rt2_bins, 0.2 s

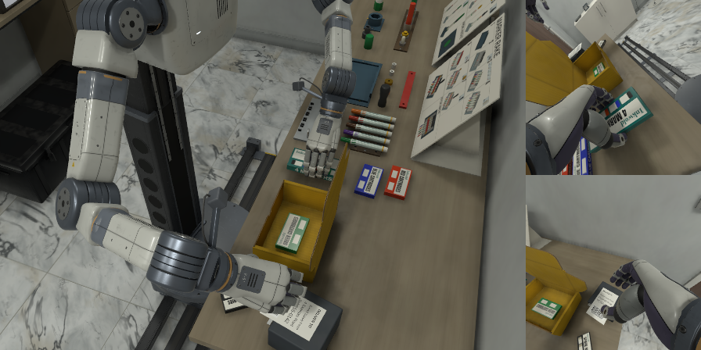R 519 -398 259, -9 52 -85, 98 17 0, 50, tips 15 15 124, 21 79 125, 4 79 125, -12 80 122, -27 82 109. L 382 69 49, 0 0 -100, -15 99 0, 66, tips 15 -10 124, 21 -91 125, 4 -90 126, -12 -90 122, -28 -88 109. Base. Camera 720 -780 986, -34 58 -74, 86 51 0

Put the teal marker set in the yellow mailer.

0 128 128 128 128 128 128 122 128 128 128 128 128 128 128 128 128 128 128 128 128 128 128 124 110 157 128 128 152 120 128 128 128 128 128 128 128 128 128 128 128 128 128 128 128 128 128 128
